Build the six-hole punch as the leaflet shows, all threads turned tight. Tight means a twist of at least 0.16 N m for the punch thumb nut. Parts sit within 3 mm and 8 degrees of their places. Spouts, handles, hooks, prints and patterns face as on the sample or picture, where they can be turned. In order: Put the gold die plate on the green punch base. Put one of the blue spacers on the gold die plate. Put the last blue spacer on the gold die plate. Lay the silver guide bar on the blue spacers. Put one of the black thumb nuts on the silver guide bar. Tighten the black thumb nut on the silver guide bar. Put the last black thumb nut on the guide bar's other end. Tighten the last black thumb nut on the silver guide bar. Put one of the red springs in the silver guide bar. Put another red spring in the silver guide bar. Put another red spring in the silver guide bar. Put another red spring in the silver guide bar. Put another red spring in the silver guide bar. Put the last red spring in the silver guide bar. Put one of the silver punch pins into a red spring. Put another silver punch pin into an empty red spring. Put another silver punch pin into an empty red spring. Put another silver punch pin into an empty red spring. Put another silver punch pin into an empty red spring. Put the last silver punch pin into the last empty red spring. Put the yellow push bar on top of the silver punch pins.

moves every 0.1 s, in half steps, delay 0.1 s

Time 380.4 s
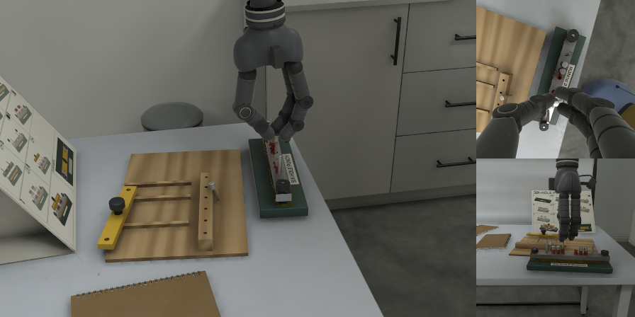C529 R510612481506600502595494530001t500487677i515507677m485513679e568476555

R502498499
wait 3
R501498497499500498500t500503499i500499500m500495498
R501500497499500492500
R501502497498500490500
R501504497499500494500
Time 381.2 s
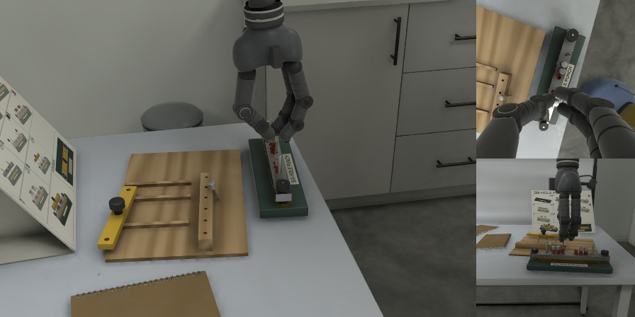C529 R510612481509600501595491529000t500488677i515507677m485513678e567476555

R501504497m500495498
R501504497
R502506499
R502508499
R501508497
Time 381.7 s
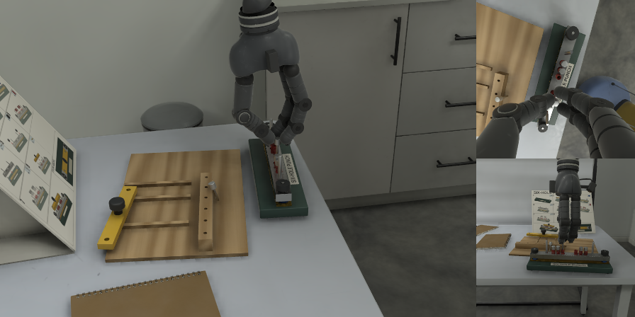C529 R510614481511599501595489530000t500487677i515506677m485513678e566478554

R499508498
R499506498
R502506499
R504508498
R501508497
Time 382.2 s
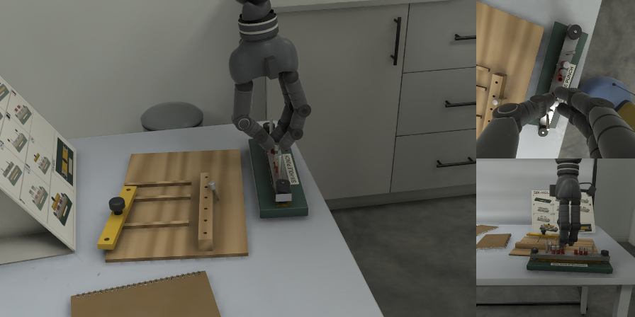C529 R510617481511599501595489530000t500487677i515506677m485513678e565480554

R501508497
R501508497
hold
R501500497
hold
